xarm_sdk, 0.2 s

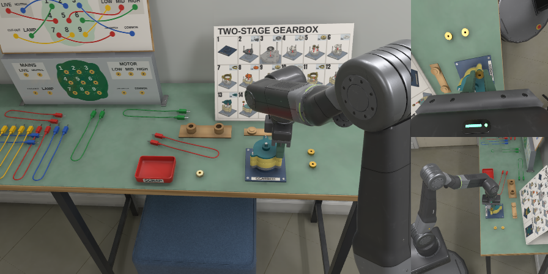R 526 12 91, 0 0 -100, -88 48 0, 18. Base. Camera -88 352 861, 68 -15 -71, -29 -95 -8
arm.set_servo_cartesian([525.9, 12.0, 91.3, -179.8, -0.2, -118.9])
arm.set_gripper_position(141)
base.move(0.0, 0.0, 0.0)

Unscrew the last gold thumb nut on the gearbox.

arm.set_servo_cartesian([525.8, 11.9, 90.7, -179.9, -0.2, -89.1])
arm.set_gripper_position(2)
base.move(-0.1, 0.0, 0.0)
